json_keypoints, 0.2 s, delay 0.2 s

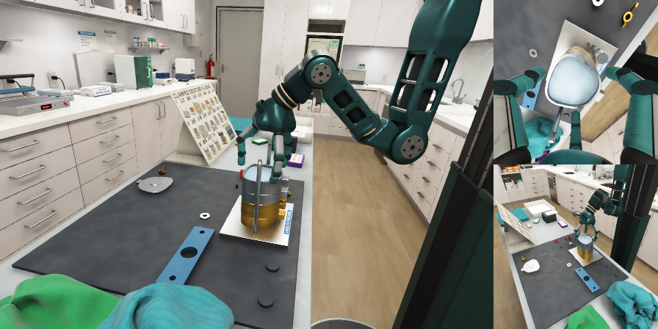R 383 106 1042, 8 2 -100, -100 0 -8, 106, tips 0 -62 152, 53 31 153, -53 31 153. Base. Camera 253 690 1287, 27 -89 -38, -95 -31 5
{"arm": {"points": [373.8, 103.6, 1161.4, 445.9, 105.6, 1046.7, 320.2, 106.0, 1036.9], "thumb": [0.0, -61.5, 152.3], "index": [53.0, 30.6, 152.8], "middle": [-53.1, 30.7, 152.7]}, "base": [0.0, 0.0, 0.000]}

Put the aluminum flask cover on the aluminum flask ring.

{"arm": {"points": [405.1, 99.4, 1222.9, 475.2, 90.2, 1104.9, 341.4, 104.6, 1101.1], "thumb": [0.0, -66.6, 152.3], "index": [58.0, 33.6, 152.8], "middle": [-57.1, 33.6, 152.7]}}
